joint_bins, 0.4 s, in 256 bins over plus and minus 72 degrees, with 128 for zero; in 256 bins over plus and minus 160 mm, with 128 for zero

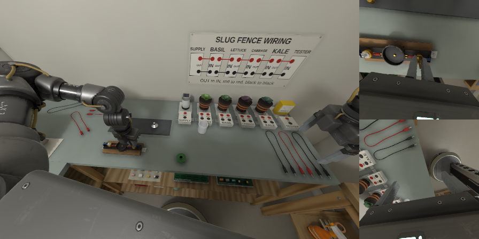R joints 137 49 -127 124 -75 25 -116, 428 -354 271, 0 0 -100, -100 -7 0, 110. L joints 97 53 -116 132 -72 -11 -13, 376 336 60, 0 0 -100, 3 -100 0, 12. Torso joints 772. Base. Camera 126 19 616, 64 16 -75, 24 -97 0

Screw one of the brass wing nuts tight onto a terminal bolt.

128 128 128 128 128 128 128 255 128 129 128 128 128 128 40 1 128 128 128 128
